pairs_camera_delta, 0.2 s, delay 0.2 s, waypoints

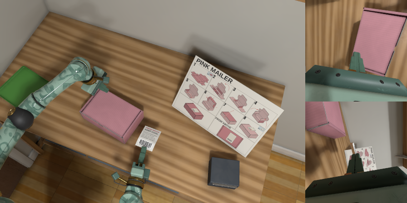R -37 200 1172, 21 -85 49, 2 -49 -87, 0. L -211 -54 1276, 35 34 87, -50 86 -14, 0. Base. Camera 2100, 0 -45 -89

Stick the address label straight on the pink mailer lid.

R: position x=-84 y=-68 z=+39 rotation rx=-0.5 ry=+1.1 rz=+2.2 | L: position x=+0 y=+0 z=-1 | base forward=+0 left=+0 turn_left=+0.0
